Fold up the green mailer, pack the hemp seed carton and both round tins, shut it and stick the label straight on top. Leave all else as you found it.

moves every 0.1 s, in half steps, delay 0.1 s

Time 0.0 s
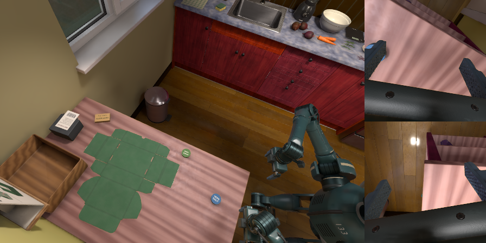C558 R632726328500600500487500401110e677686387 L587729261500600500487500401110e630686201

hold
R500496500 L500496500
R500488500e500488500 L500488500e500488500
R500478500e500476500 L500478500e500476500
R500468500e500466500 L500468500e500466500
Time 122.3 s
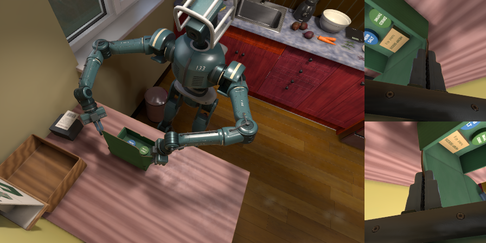C558 R420722362533576444584503555002e408677467 L486725330463593495508498400002e580662343

R530504512498556499500 L492502527498444504500e475470506
R529504509498552499500e500506509 L491502524500446504500e483486503
R528504502496554498500e502534496 L485502522499444506500e459486507
R528506498495558497500e504538478 L481504522497442505500
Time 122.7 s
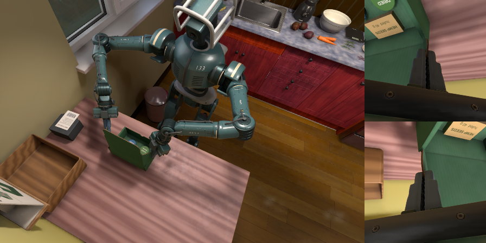C558 R426722364506574433599503513002e407674475 L485725336466591477551497414002e576657344

R529506496493560497500e507528457 L479504521497438507500
R531508495490562497500 L479506521496436509500
R529510499487558498500 L481508522492440512500
R525512503484548501500 L487512523489450513500
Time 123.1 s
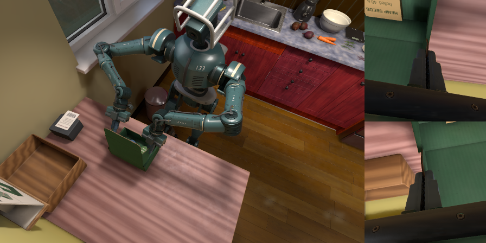C558 R432723364475570433594500466002e408681467 L481726341477589460585499448002e563654347

R518518509478530505500 L497518521482470514500
R513524515472512511500 L505522518473490514500e473502509
R507526519473500516500 L510526516470500512500
R504526520472494517500 L512528517468504511500
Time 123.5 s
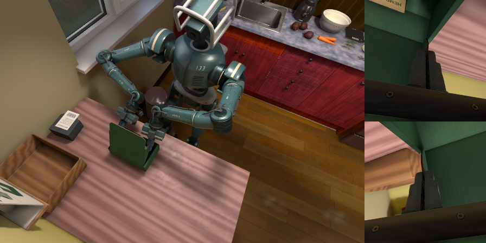C558 R436727366455552427583495445002e411690461 L480729346477576439595504469002e554656350

R501528516473492520500e503532530 L514528513467508509500
R499526515474490521500e503524526 L513528511468512507500
R501522512481492517500 L510522507475510506500
R500514509488494512500 L506516505483506503500
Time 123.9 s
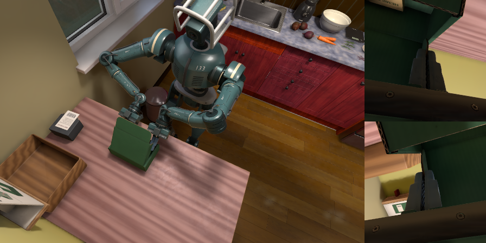C558 R437733370455527415588496453002e411697469 L482735348466556424592502461002e548660351

R500508504 L503508504493502501500
hold
R500502500502500501500 L501502503500500500500
hold
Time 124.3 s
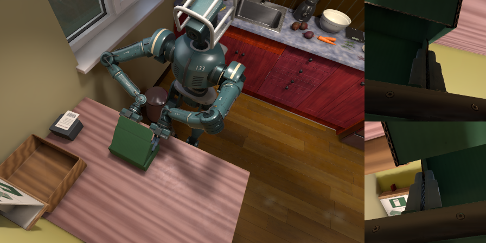C558 R437734371456522413589498454002e412699471 L483736348464551422591501459002e546662352

hold
L500502500
L501502498501500498513
L501500498
L501498498501502498516
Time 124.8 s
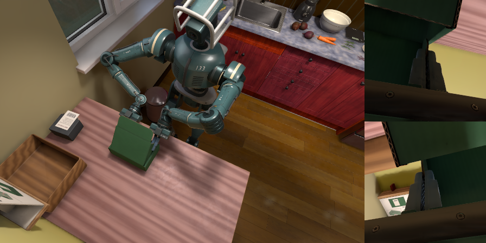C558 R437734371456522413589498455002e412699471 L483736349464551422591501459006e546662352

L505490509e498486504
L511482523502502496500
L519474540512504488500
L524472547524508478500
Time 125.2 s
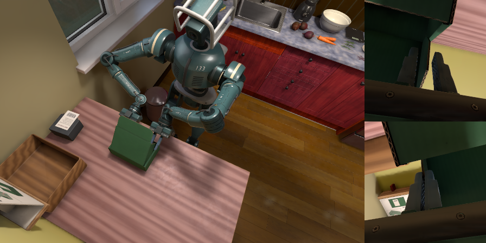C558 R437734371456522413589498455002e412699471 L484734351464552423591500458022e546660353

L520470545530518465500
L512464544534526456500e538438500
L500450542531536453500
L489436537524546454500
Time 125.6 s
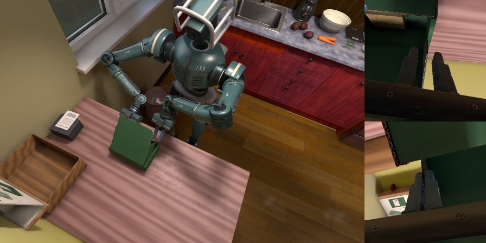C558 R437734371456522413589498455002e412699471 L489727361471575440583489446022e554649352

L480428533517556455500
L473424529514562456503
L466428524515564460500
L462434519515566463503
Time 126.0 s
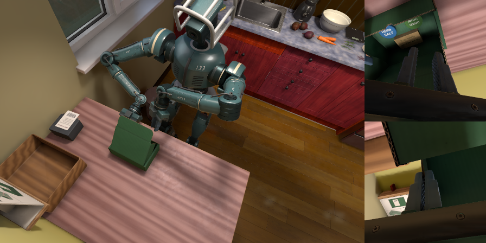C558 R437734371456522413589498455002e412699471 L484712369481591463548476416026e557639355

L456444512516564466500
L449456504516562470508
L443472486515556478500
L438486468514548485510
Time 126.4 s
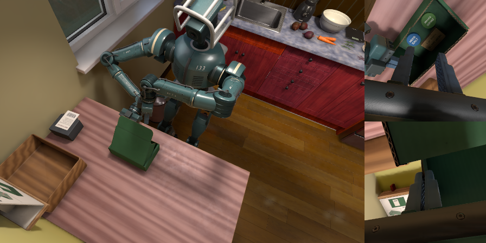C558 R437734371456522413589498455002e412699471 L474698372492598482497482402037e549639358

L437498456512540488500
L437506452511534492509
L447520459507526495500
L462534468504516495506
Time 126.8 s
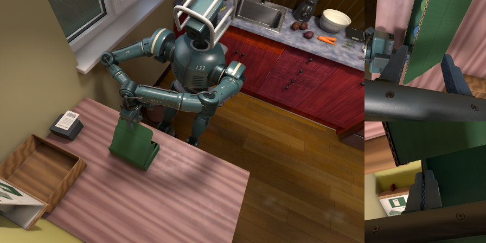C558 R437734371456522413589498455002e412699471 L461697364498600495464494407054e536647363

L479544483501508498500e476524513
L492550498e496514500
L503546512495500502500e510510489
L508542520494500504500
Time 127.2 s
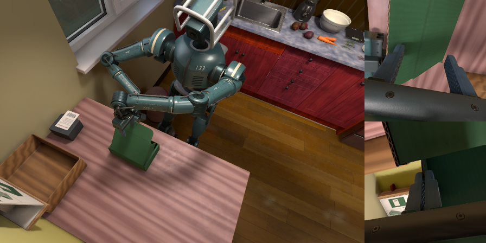C558 R437734371456522413589498455002e412699471 L455706360500600497457497410060e530653366

L507548517
L503552508497500501496
L497552496
L494550488497500501492
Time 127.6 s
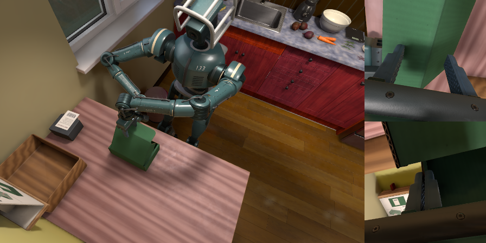C558 R437734371456521413589498455002e412699471 L457713363499600495456495410060e532656364

L493542483
L492530485
L496516494
R496500498503500499510 L501504503499498502503
